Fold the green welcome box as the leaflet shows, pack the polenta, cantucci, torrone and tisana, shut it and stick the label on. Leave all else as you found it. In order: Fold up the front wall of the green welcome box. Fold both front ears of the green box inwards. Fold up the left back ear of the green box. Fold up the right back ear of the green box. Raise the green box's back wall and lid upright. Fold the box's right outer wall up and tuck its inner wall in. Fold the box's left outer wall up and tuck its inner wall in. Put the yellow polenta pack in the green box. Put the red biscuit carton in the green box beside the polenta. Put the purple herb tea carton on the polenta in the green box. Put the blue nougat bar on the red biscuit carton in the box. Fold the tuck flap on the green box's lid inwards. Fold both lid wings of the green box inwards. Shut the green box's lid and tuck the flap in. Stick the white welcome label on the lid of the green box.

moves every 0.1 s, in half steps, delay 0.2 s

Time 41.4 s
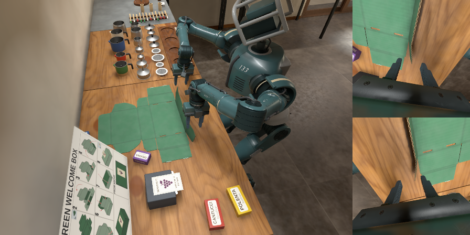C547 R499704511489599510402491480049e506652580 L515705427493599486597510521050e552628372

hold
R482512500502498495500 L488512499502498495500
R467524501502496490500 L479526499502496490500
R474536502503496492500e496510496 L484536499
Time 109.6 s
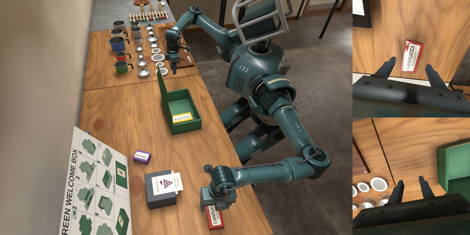C547 R490695527500600500524500403040e520644595 L529709334500600500599500512079e602658350

L501550497500502500500
L501560497
L500554500
L500542500
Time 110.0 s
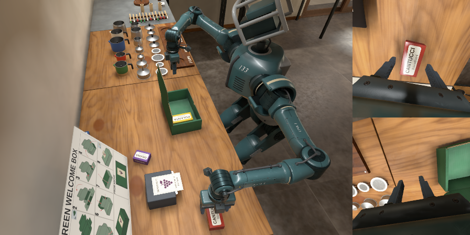C547 R490695527500600500524500403040e520644595 L529716334500600500599499511079e602659350

L500530500
L500516500
hold
hold
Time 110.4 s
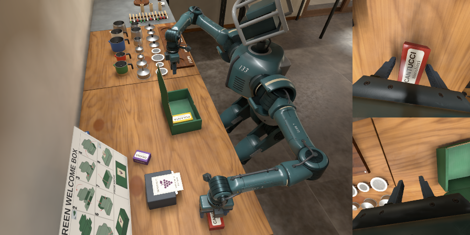C547 R490695527500600500524500403040e520644595 L529724334501600500599499511079e601660350

hold
L500500500500500500473
hold
hold
hold
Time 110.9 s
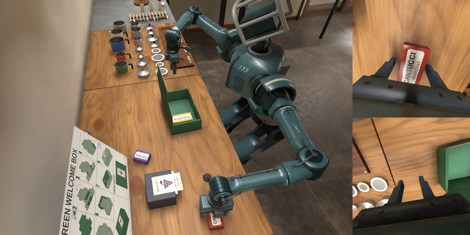C547 R490695527500600500524500403040e520644595 L529724334500600500599499511074e601660350

hold
hold
L500492500
L500476500
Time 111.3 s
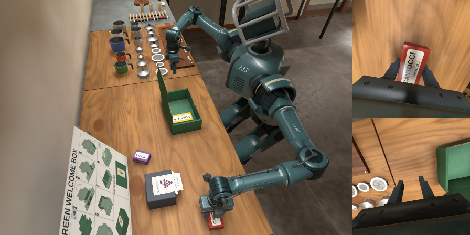C547 R490695527500600500524500403040e520644595 L529724334501600500599499511054e601660350

L500452500
L500424500
L497410513500506500500
L492408533500516500500
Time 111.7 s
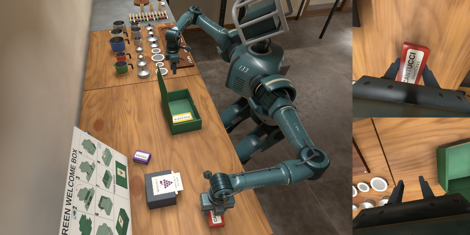C547 R490695527500600500524500403040e520644595 L529717334500600500599500511054e602660350

L486428561500528500500
L481460588500538500500
L479484602499544498500
L478494607499548498500
